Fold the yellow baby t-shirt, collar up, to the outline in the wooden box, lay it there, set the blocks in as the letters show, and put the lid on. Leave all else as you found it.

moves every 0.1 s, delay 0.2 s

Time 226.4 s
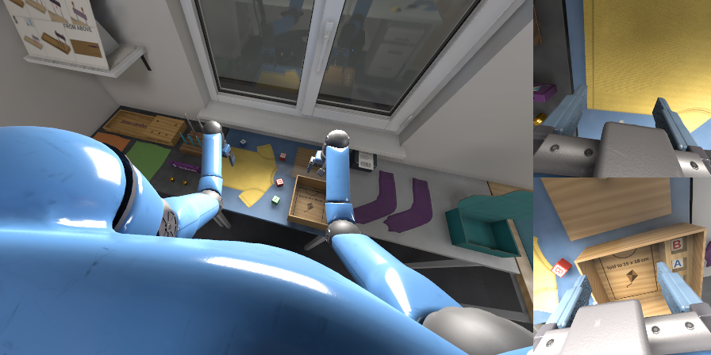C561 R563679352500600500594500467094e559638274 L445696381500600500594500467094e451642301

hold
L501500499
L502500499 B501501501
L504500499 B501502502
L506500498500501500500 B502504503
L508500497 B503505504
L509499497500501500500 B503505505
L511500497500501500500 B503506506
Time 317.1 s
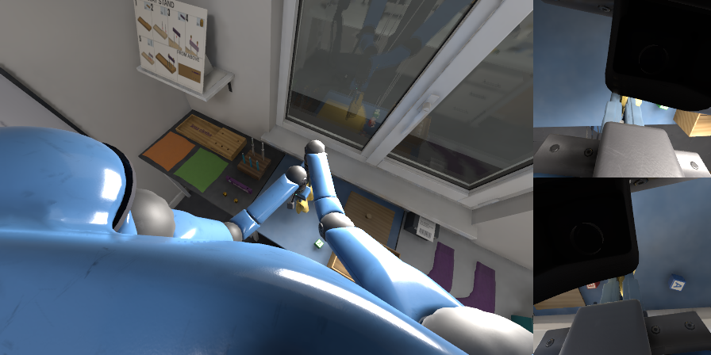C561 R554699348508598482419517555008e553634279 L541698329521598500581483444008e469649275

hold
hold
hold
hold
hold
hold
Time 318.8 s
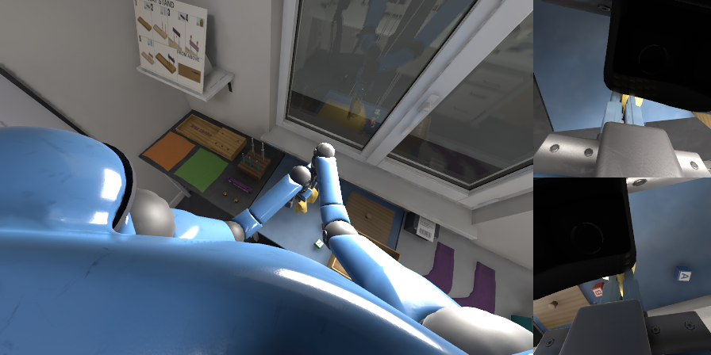C561 R557698345497599487431507572008e557639272 L540697329514599503569493428008e471648276

R504495494504510502500 L499495500504511503500
R504495494504510502500 L499495501504511503500
R504495493504511503500 L500495501504511503500
R505494493504511503500 L500495501504511503500
R505494493504511502500 L500494501505511502500
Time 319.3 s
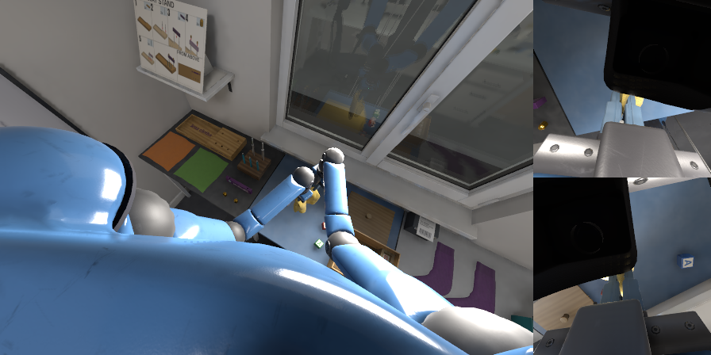C561 R559695342491599494444500583008e559642266 L539695329510599508555501417008e471648276

R504494493505512502500 L500493501505511502500
R504493493505512502500 L500493501505512502500
R504493493505511502500 L500493501505512502500
R503493493505511502500 L500493501505512502500
R503493492505511502500 L501493501505511502500
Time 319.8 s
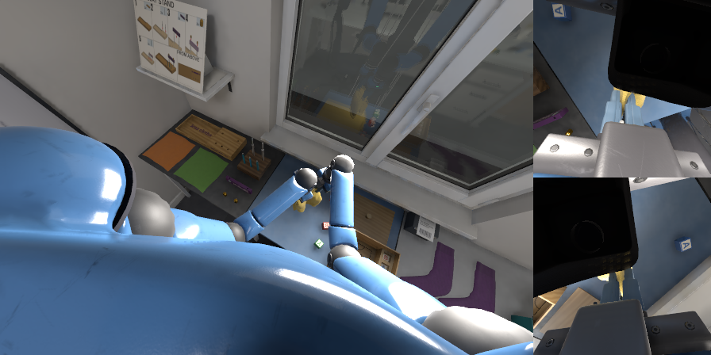C561 R561692338487599506464490593008e560646256 L540692330508599514536511407008e471648275

R503492492505511501500 L501493501506511502500
R503492493505512501500 L501492502506511501500
R503492493505511501500 L501492502505511501500
R502492493505510500500 L501491502505511500500
R502492493505510500500 L502491501505511500500
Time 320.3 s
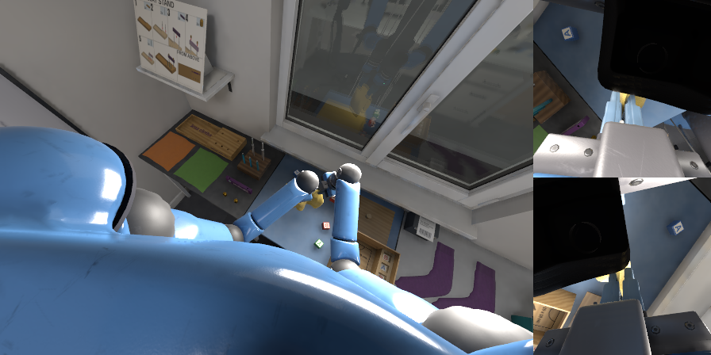C561 R563688334486597520487479597008e559649245 L540687331509597523513522403008e470649273

R502493493504510500500 L502492501504510500500
R502493494504510500500 L502493501504510500500
R501492495504509500500 L502493501505509500500
R501493494504509500500 L502493501505509500500
R501493494504508499500 L502493501504508500500
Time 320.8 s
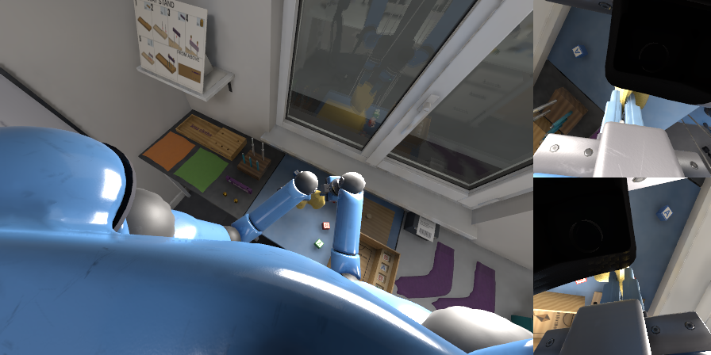C561 R564684331491595529504471596008e558650238 L541684332514595529496529405008e469649272

R501493495504508499500 L502493501503508500500
R501494495503507500500 L501493501503507499500
R501495496503506500500 L501494501503507499500
R501495497503506499500 L502495501503506500500
R500495497502505499500 L502496501503505500500
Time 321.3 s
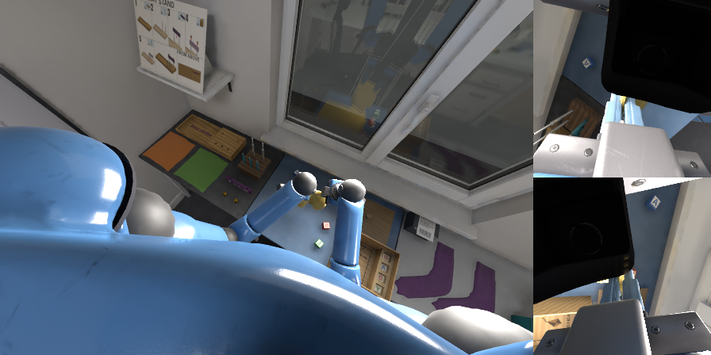C561 R565680328497593537519464591008e557651230 L542679332519592533481537409008e467650271

R500497498501503500500 L501497500
R500499499
hold
hold
hold
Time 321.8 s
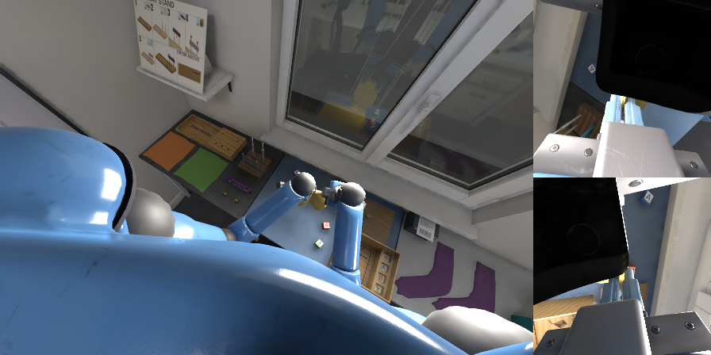C561 R565678327500592540524461589008e556651228 L543678333521591535476540411008e467650270

hold
L500500500500501500500
hold
hold
hold
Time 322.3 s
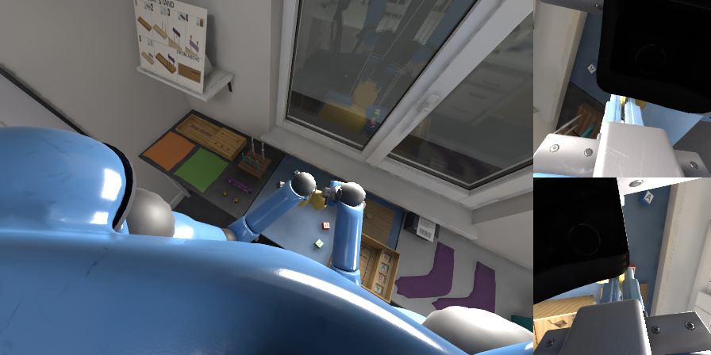C561 R565678327500592540524461589008e556651228 L543678333522591535475539411008e466650270

hold
hold
hold
hold
hold
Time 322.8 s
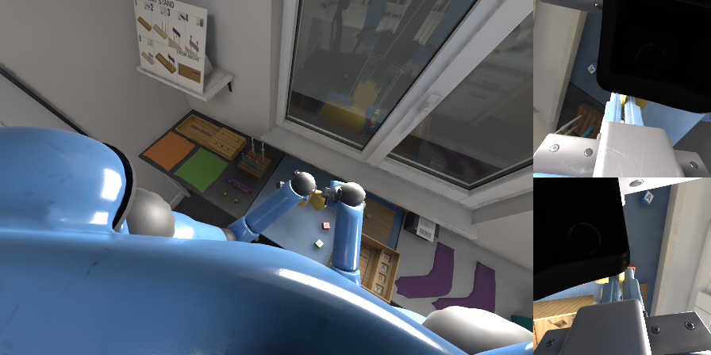C561 R565678327500592540524461589008e556651228 L543678333522591535475539411008e466650270

hold
hold
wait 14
B499497498
B498490492
B495481483
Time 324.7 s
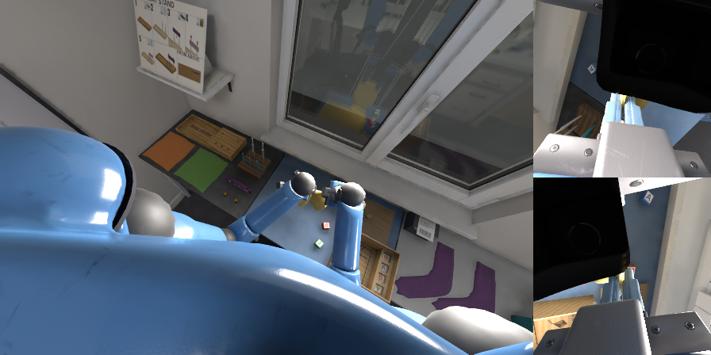C561 R565678326500592540524461589008e556651228 L543678333522591535476539411008e466650270

B493472475
B491465469
B489460465
L502499498 B488457461
B488455460
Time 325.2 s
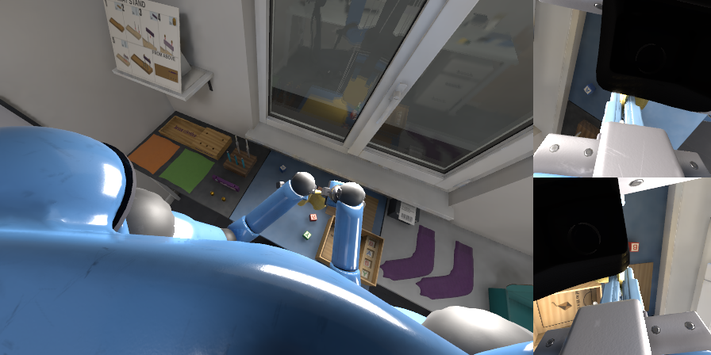C561 R565678326500592540524461589008e555651230 L543678332522591534476539411008e464650271

B488456461
B488460464
B490465467
B492471473
B494478480
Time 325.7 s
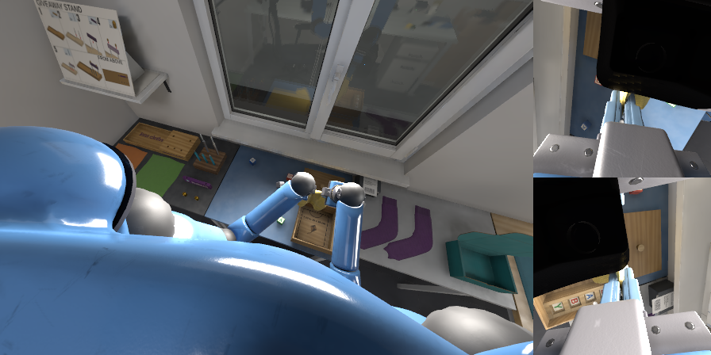C561 R565679327499592540524461589008e555651229 L542678333521591535475539411008e465650271

B497487488
hold
hold
hold
hold
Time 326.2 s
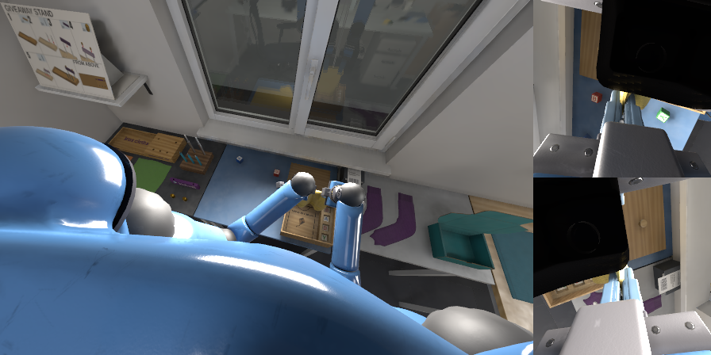C561 R565678327499592540524461589008e556651228 L542678333521591535475540411008e466650271

hold
hold
B500500500
hold
hold
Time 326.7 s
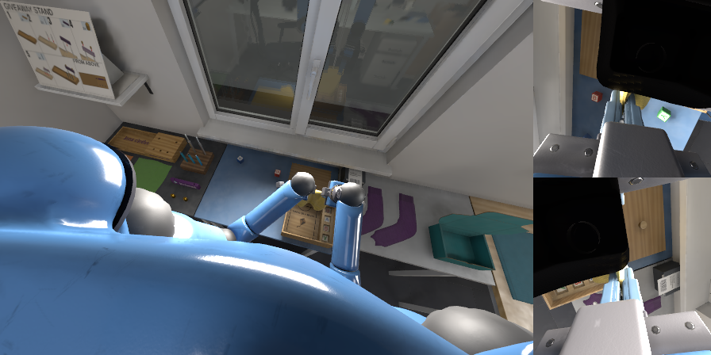C561 R565678327500592540524461589008e556651229 L542678333522591535475540411008e466650271

hold
hold
hold
hold
hold
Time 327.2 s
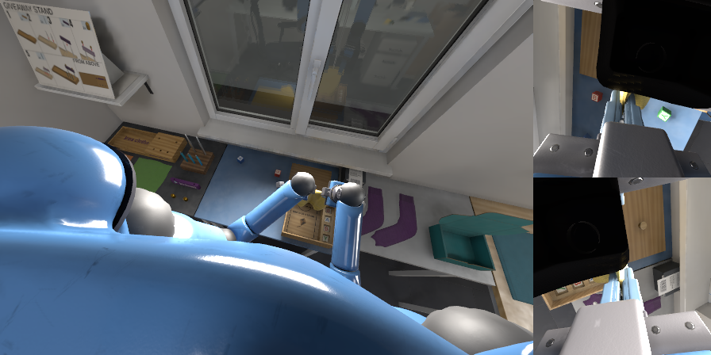C561 R565678326500592540524461589008e557651228 L543678333522591535476539411008e467650270

hold
hold
hold
hold
hold
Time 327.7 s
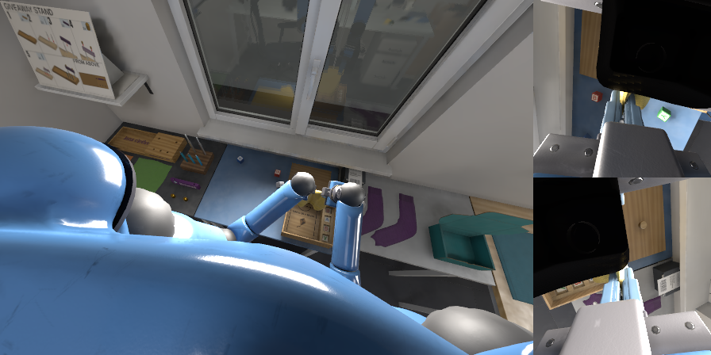C561 R565678326500592540524461589008e556651228 L543678333522591535476539411008e466650270

R502500504 L502500504
R503500508501500500500 L503499508500500500500
R503500511 L503499511
R503500512501500500500 L503500512
R503499512 L503500512501500500500
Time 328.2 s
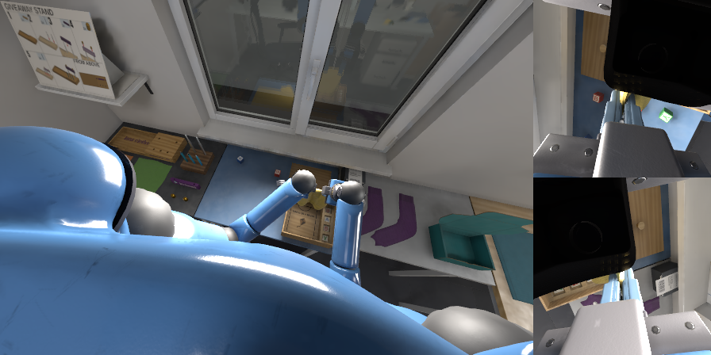C561 R566679330500591541524461589008e557651231 L543678336522591535476539411008e468649272

R503499511 L503500511
R504500511501500500500 L504499512501500499500
R504500512 L504499512
R504499513501501499500 L503500513501500500500
R504499514501501499500 L504500514502501500500
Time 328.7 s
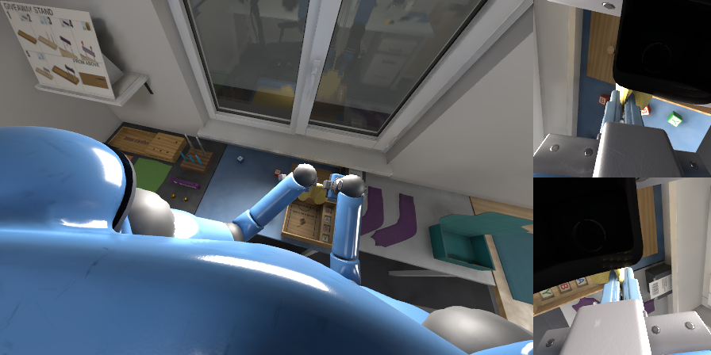C561 R568679335500591542524460588008e557651235 L545678342522591536477540412008e471649275

R504500514502500500500 L504499514
R504500514 L504500514501500500500
R504502516502500499500 L504502516502500500500
R505504518502500499500 L505504517503500499500
R504506516502500500500 L504506516
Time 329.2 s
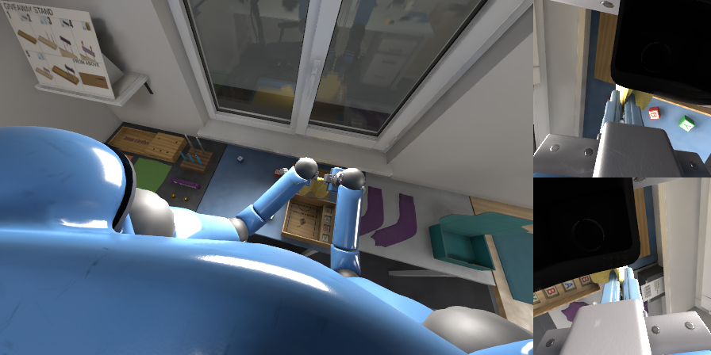C561 R570679344501590544524457587008e559650243 L548679351522590538476543413008e475647279

R504507514502500500500 L504508515502500500500
R503510509 L503510509
R501513503 L501513502
R500516499 L499516499
R499518497 L499518498
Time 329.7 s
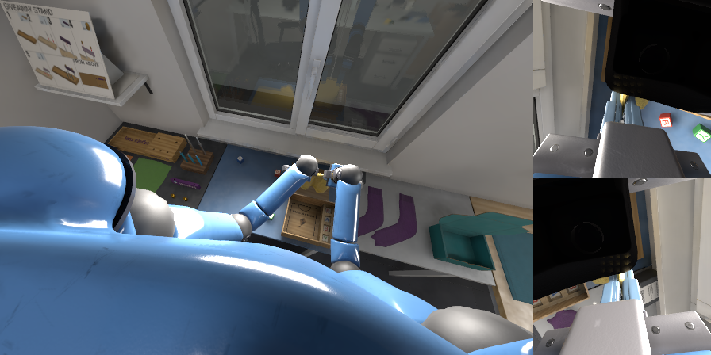C561 R572684350501589546523455586008e559649246 L549684357523589540477545414008e476646281

R498516496 L498516495
R497513493 L498513493
R497510488 L497510488
R496508483 L495508483
R494507481 L494507481
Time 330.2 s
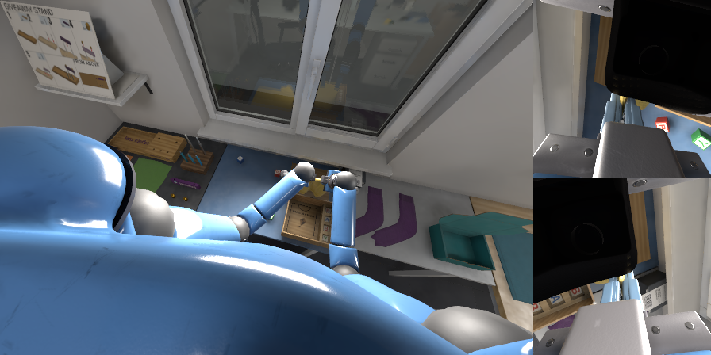C561 R571693347501589546523455586008e558650241 L549692353523589540477545414008e474647278

R494507481 L494506481
R495507482 L495507482
R495507483 L495508483
R495507484 L495508484
R495508484 L495508484499501500500
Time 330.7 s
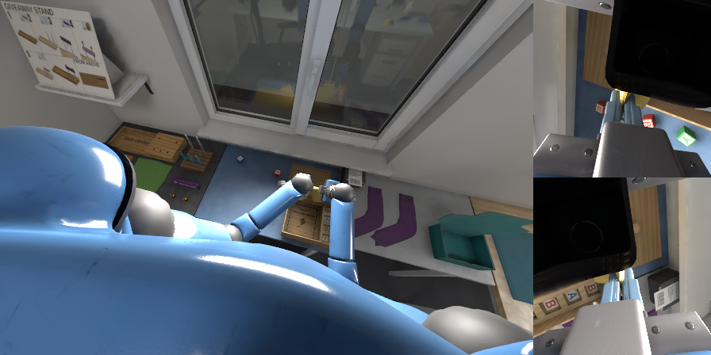C561 R568697338501589546523455586008e557651232 L546696344523588541477545414008e468649272

R495508484499500500500 L495507485
R496508485 L495507485499500500500
R496508485499500500500 L495508485
R496508485 L496508485
R496508486 L497508486499501501500
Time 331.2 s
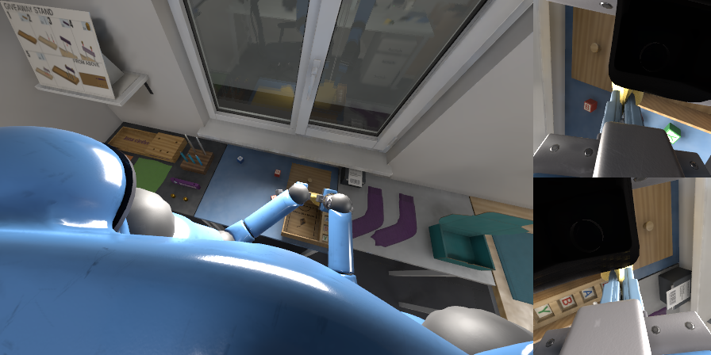C561 R566701330501589545523456587008e556651225 L543700336523589539477544413008e464650269

R496509487499500501500 L496509487
R496509487 L496509487499500500500
R497509487499501500500 L496509487499500500500
R497508488499501500500 L496508487
R497508488498500500500 L497508488499500500500
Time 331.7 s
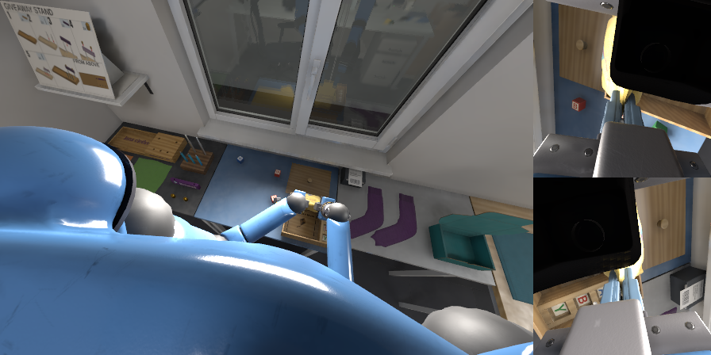C561 R564706322500590544524457587008e555650217 L541705328523590538476543413008e459651265

R497508488 L497508489498500500500
R497508490499500501500 L497508490
R497508490499500501500 L497507490499500501500
R497507490 L497507490499500501500
R497506491499500500500 L498507491499501501500
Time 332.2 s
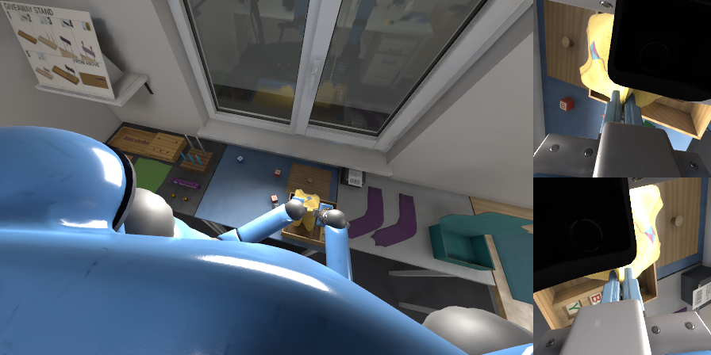C561 R562710316500591542524460588008e555650213 L539710322522591536477541412008e456651263

R498506491498500501500 L498507491498501500500
R498507492 L497506492498500500500
R498506493499500500500 L498506493
R499503496 L499503496
hold
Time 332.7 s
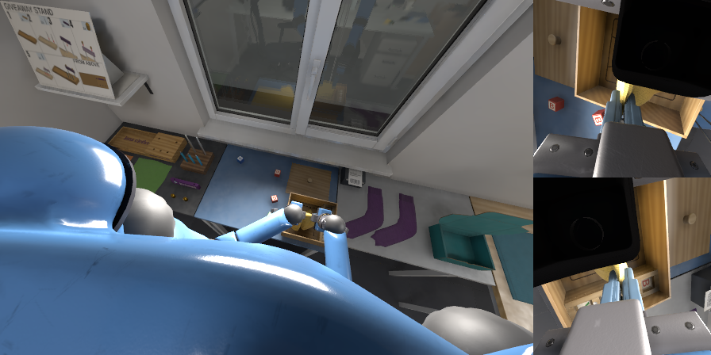C561 R561714311499592540524462589008e555649209 L538714317521592533476538411008e454651262

hold
L500500500
hold
hold
hold
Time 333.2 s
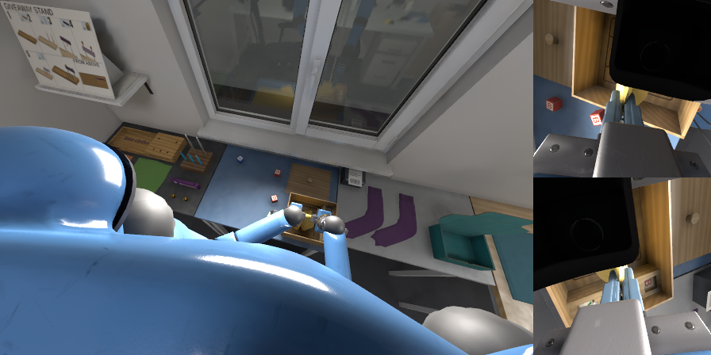C561 R561715311499592539524462589008e555649209 L538714317521592533476538411008e454651262

hold
hold
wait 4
R500499500 L500499500
R500495500 L500495500
R500490501499501500500 L501490501
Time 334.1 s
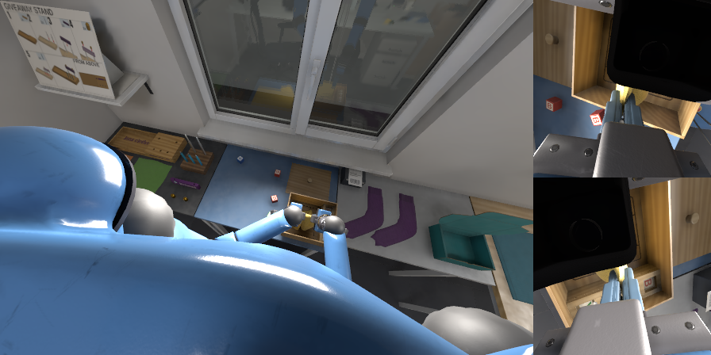C561 R561715311499592539524462589008e555649209 L538714317522592533476538411008e454651262

R500487502 L501488502
R500486503500500500500 L500487503
R501486503 L500486503
R501486503 L501486503
R501486504501500500500 L501486504
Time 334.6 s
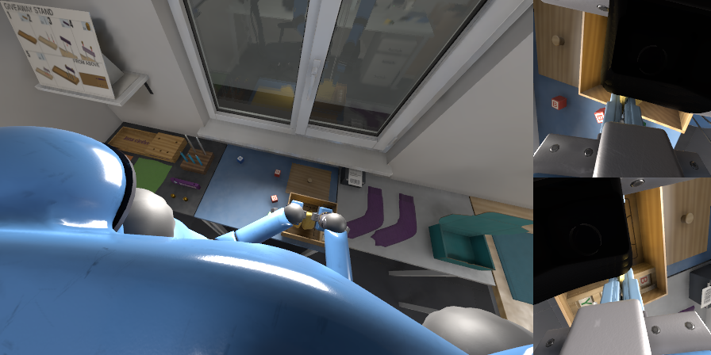C561 R561709311500592539524463589008e555649209 L538709318522592533476538411008e454651262

R501486505 L501485505
R501485505 L501485505
R501485505 L501485506501500500500
R501484506 L501485506
R501484507501500499500 L502483506501501500500
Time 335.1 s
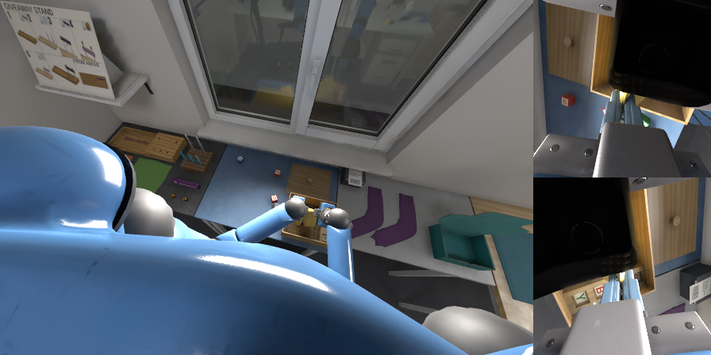C561 R561701314500592540524462589008e555650212 L539700320522592533476538411008e456651263

R502483508 L502483507
R502482508 L502482508
R502481509 L502482510
R502482510 L502482511501500500500
R503483512 L503483511
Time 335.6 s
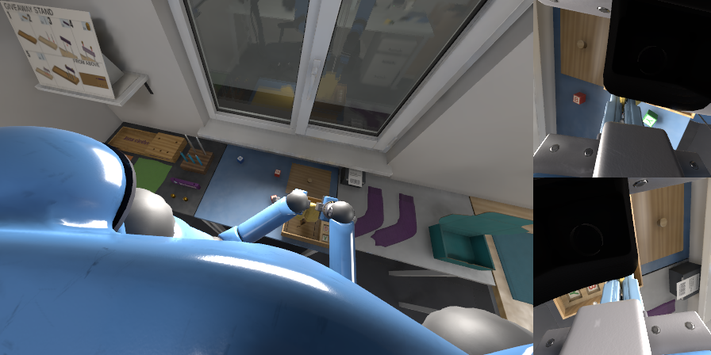C561 R562692318500592540524461589008e555650215 L540692324522591534476539411008e458651265

R503484513501500500500 L503484512
R503486513 L504486513
R504488514 L504488514501500500500
R505491516501501500500 L504491516
R505492517 L505492518501500500500
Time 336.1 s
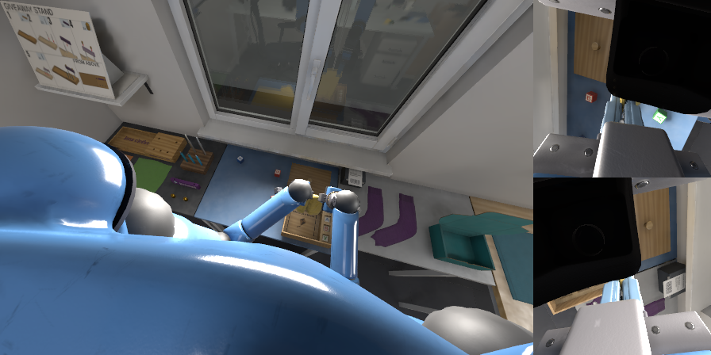C561 R564683324500591541524460589008e556651223 L541683330522591535476540412008e463650268

R506493519501500500500 L506493519502500500500
R506494521502500499500 L506494521
R506495522502500499500 L507495522502501499500
R506496522 L506496522
R507498523502500500500 L506498522502500500500
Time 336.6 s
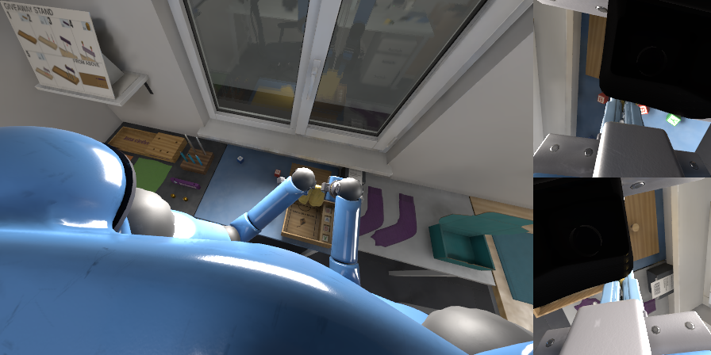C561 R567679335501590543524458587008e557650236 L545679342522590537476542412008e470649274

R508501523 L507501523
R508505522 L508505523501500500500
R507508522501500499500 L507508522501500499500
R505511517 L505511516
R503513510501500500500 L503513510501501500500
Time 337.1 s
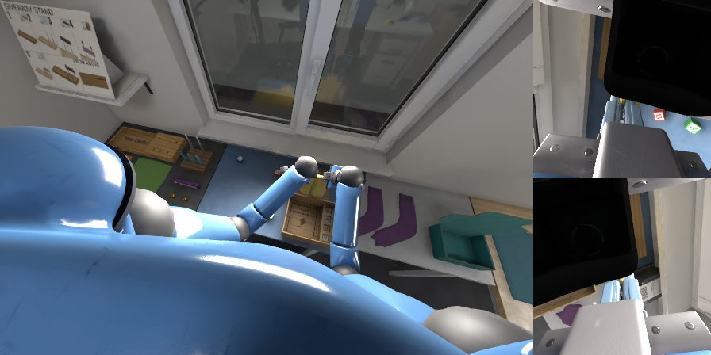C561 R571680348501589545523456587008e559649246 L548680354523589539477544413008e476646281

R501518504 L501517504
R500521501 L500521501501500500500
R500522498 L500522499
R499521497 L499521497
R498519492 L498519492
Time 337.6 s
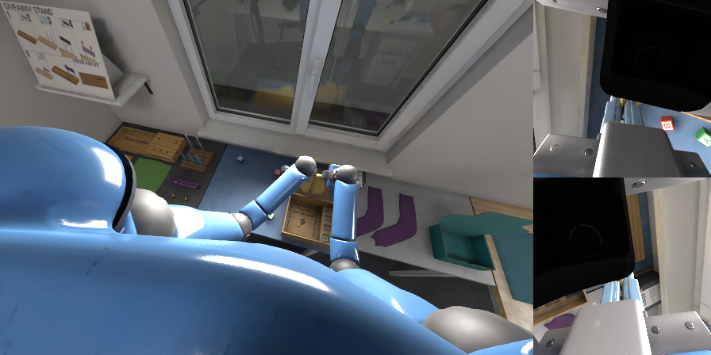C561 R572690352501589546523455586008e559649247 L550689358523589540477545414008e477646282

R496516487 L496517487
R495515484 L495515484
R495515482 L495514482
R496514483 L495514483
R496514485 L496515485
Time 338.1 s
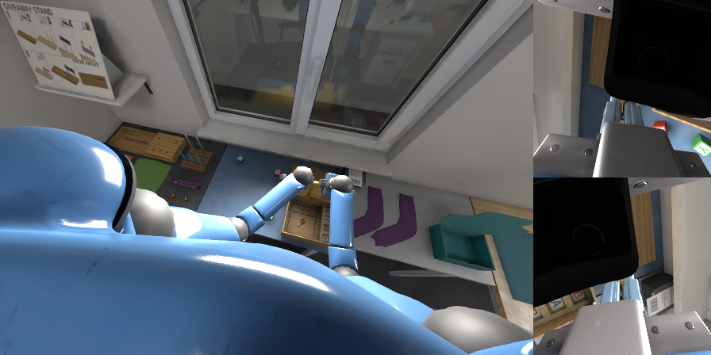C561 R571700346501589546523455586008e558650239 L548699352523589540477545414008e472648277

R496515486 L497515486
R496514486 L496514486499501500500
R497514486499500500500 L496513486
R497514487 L496514486499500500500
R497513488499500500500 L497514488
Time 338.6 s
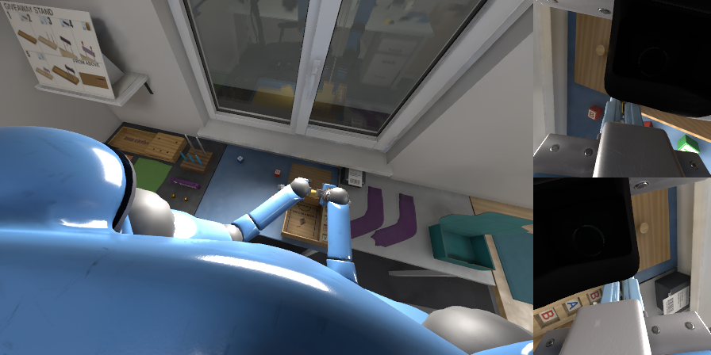C561 R568708338501589546523455586008e557651232 L546707344523589539476544414008e468649272

R497514488 L497514489
R497515489 L497515490499500501500
R498514491499500501500 L497514491
R498514492 L498514491
R498514492 L498514491499501500500
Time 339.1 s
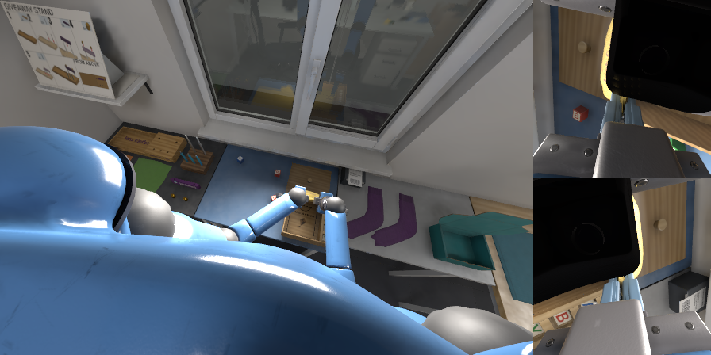C561 R567715332501590544523456587008e556651228 L544715339523590538477543413008e466650271

R497513491 L498513492
R498513491499501500500 L497513492
R498512492498501500500 L497512491499500501500
R498511492498500500500 L498511492498500501500
R498511492498500501500 L499511493498500500500
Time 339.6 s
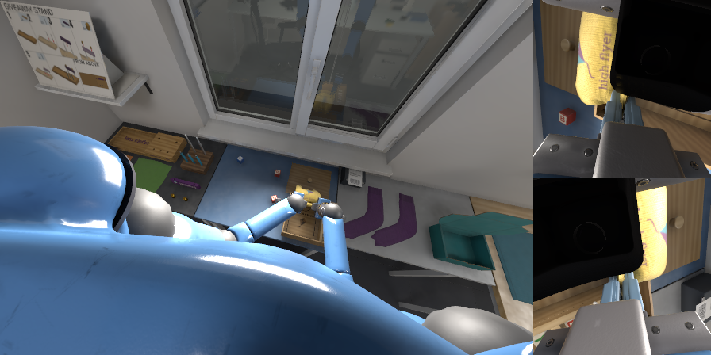C561 R566723328501590543524458588008e556651225 L543722334523590537476542413008e465650269

R498511492498500501500 L498511492498500501500
R498510493498500501500 L498510492497501501500
R498508493498500501500 L498508494
R499504496 L499504497499500500500
R500502499499500500500 L499501498
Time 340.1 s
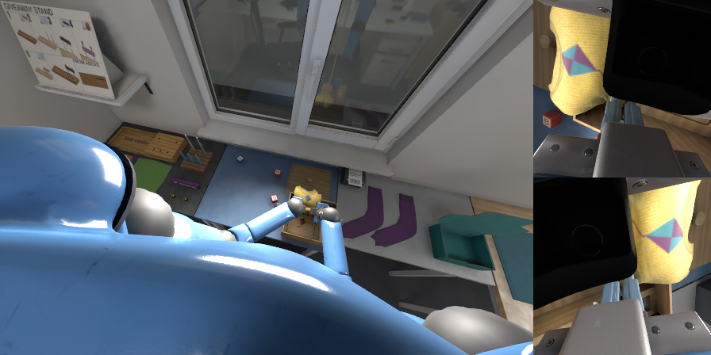C561 R565729324500592540524462589008e556651225 L542729330522592533476538411008e465650269

hold
L500500500
hold
hold
hold
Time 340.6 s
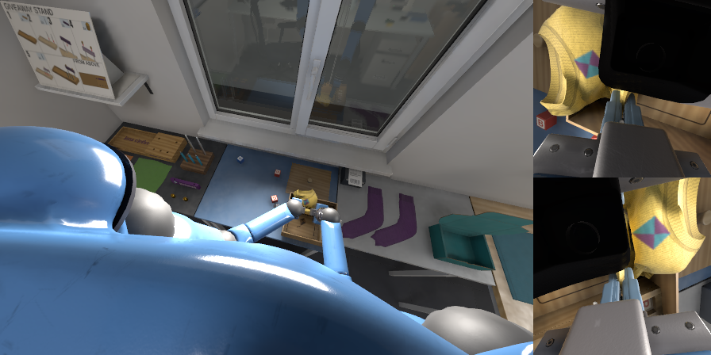C561 R564730323499592538524463590008e556651225 L542730329522592533476537410008e465650269

hold
hold
hold
hold
hold
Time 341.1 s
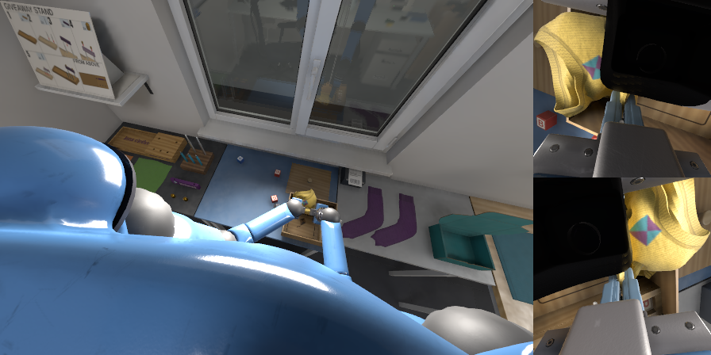C561 R564730323499592538524463590008e556651225 L542730329522592533476537410008e465650269

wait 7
R500500499
R499500497 L499501498499500501500
R499500495499500500500 L499501495
R499501493498500501500 L499501494498501501500
R498502493498500501500 L498502493497501501500
R498502493498500501500 L498502493497500501500
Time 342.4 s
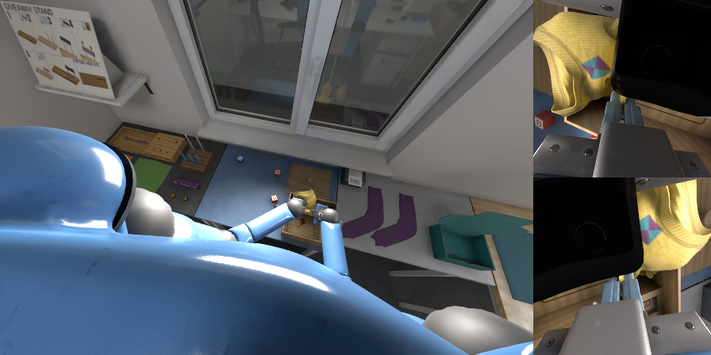C561 R564730322499593538524464590008e556651224 L542730328521593532476536410008e465650269

R498502492497500501500 L498502492497500501500
R498502492497500501500 L498502491497500501500
R498502491497500501500 L498503491497500501500
R498503491496500501500 L498503491497500501500
R498503491496500501500 L497503491496500501500
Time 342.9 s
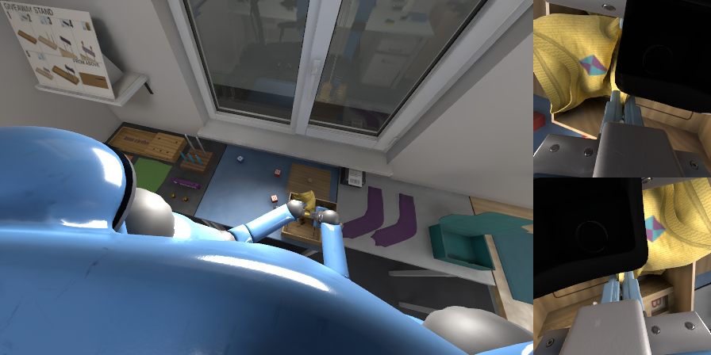C561 R563732317497594533525469592008e556651222 L541731323519595526475530408008e465650268

R497503490496500501500 L497503490496500501500
R497503490496500501500 L497503490496501501500
R497504490496500501500 L497503491496501501500
R497504490496501501500 L498503491496500501500
R498503490496501501500 L498504490496500501500
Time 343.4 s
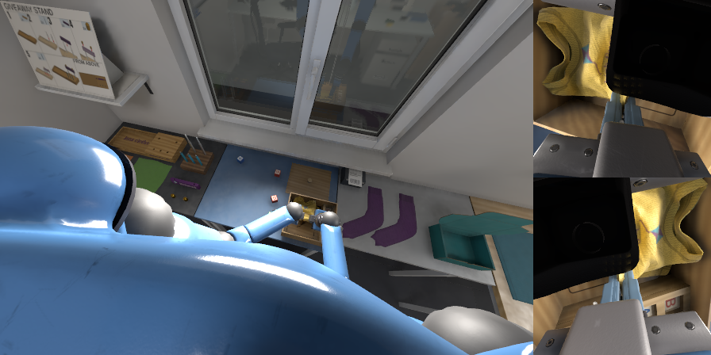C561 R562733312496596526525476594008e556651222 L539733318518596520474524406008e464650268

R498503491496500501500 L497503490496500501500
R498503492496500501500 L497503491496500501500
R497503492496500501500 L498503492496500501500
R497503491497500501500 L498503492496500501500
R498503492497500501500 L497502492496500501500
